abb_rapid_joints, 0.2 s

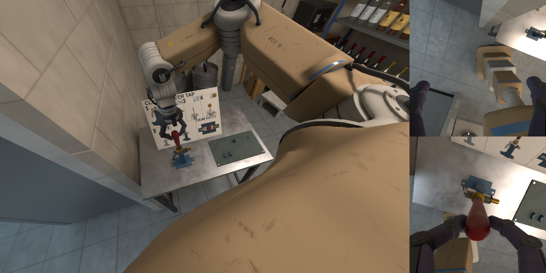R joints 103 16 -117 91 -66 12 -97, 413 -173 263, 0 1 -100, -14 -99 -1, 23, tips 0 -20 145, 0 19 146. L joints 159 3 -145 78 -75 75 -132, 373 223 614, 0 0 -100, 0 -100 0, 126, tips 0 75 146, 0 -74 147. Torso joints 726. Base. Head -40 54. Camera 72 -47 735, 44 -38 -81, -65 -76 0
T_ROB_R: MoveAbsJ [102.8,16.0,-116.7,91.3,-66.0,11.5,-97.2], vmax, fine, tool0;
T_ROB_R: g_MoveTo 22.6;
T_ROB_R: Set_thumb [0.0,-20.2,144.9];
T_ROB_R: Set_index [0.0,19.0,145.8];
T_ROB_L: MoveAbsJ [159.3,3.2,-145.3,78.3,-74.6,75.3,-131.9], vmax, fine, tool0;
T_ROB_L: g_MoveTo 126.1;
T_ROB_L: Set_thumb [0.0,74.5,146.0];
T_ROB_L: Set_index [0.0,-74.0,146.5];
Set_torso [725.9];
Set_base [0.0,0.0,0.0];
Set_head [-40.2,54.3];

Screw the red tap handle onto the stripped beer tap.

T_ROB_R: MoveAbsJ [102.6,16.1,-116.6,91.2,-65.8,11.3,-96.6], vmax, fine, tool0;
T_ROB_R: g_MoveTo 7.9;
T_ROB_R: Set_thumb [0.0,3.0,134.6];
T_ROB_R: Set_index [0.0,-15.6,127.6];
Set_base [0.1,0.1,0.0];
